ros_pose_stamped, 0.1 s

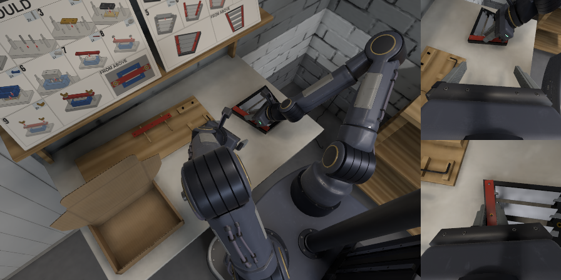R 446 -257 855, 65 9 -76, 13 -99 0, 21. L 399 -74 978, 9 -70 -71, -99 -12 0, 110. Base. Camera 146 322 1755, 32 -36 -88, -70 -71 4
right_pose: {position: {x: 0.4457, y: -0.2570, z: 0.8548}, orientation: {x: -0.935, y: -0.063, z: -0.349, w: 0.023}}
right_gripper: {position: 0.0209}
left_pose: {position: {x: 0.3993, y: -0.0741, z: 0.9775}, orientation: {x: 0.692, y: -0.612, z: 0.286, w: 0.254}}
left_gripper: {position: 0.1100}
base: {forward: 0.0000, left: 0.0000, turn_left: 0.000}

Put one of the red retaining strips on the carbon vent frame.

right_pose: {position: {x: 0.4458, y: -0.2571, z: 0.8538}, orientation: {x: -0.935, y: -0.063, z: -0.349, w: 0.023}}
right_gripper: {position: 0.0309}
left_pose: {position: {x: 0.3993, y: -0.0738, z: 0.9775}, orientation: {x: 0.692, y: -0.612, z: 0.286, w: 0.254}}
base: {forward: 0.0000, left: -0.0001, turn_left: 0.000}
